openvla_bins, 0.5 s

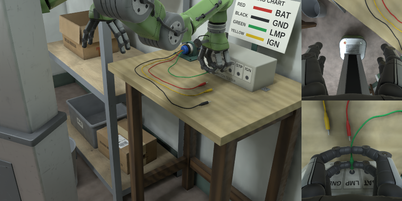R 219 -100 1196, 1 88 48, -57 -39 73, 0, tips 18 -7 130, 18 5 130, -18 9 129, -18 -9 129. L -153 -189 1155, 1 88 48, 92 18 -35, 126, tips 18 74 147, 18 -74 147, -18 -74 147, -18 74 147. Base. Camera 1376, -1 -88 -48

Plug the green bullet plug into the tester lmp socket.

141 123 134 128 128 128 0 128 128 128 128 128 128 128 128 128 128 128 128 127 128 128 128 128 128 255 128 128 128 128 128 128 128 128 128 128 128 128 128 128 128
